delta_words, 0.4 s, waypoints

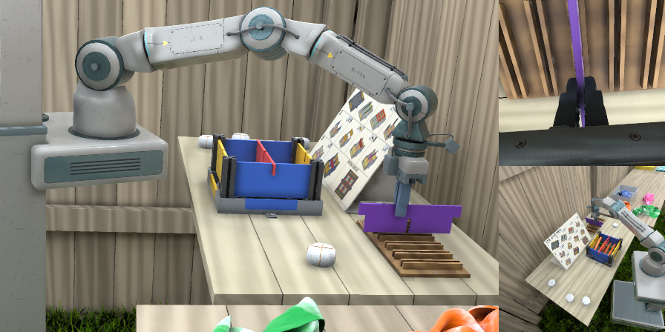R 351 466 1380, -1 100 0, 15 0 -99, 5. Base. Camera 544, 2 28 96, 100 -8 0

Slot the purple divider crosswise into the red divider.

R left 30 up 90 away 30 tipaway 0 close 5 B500500500
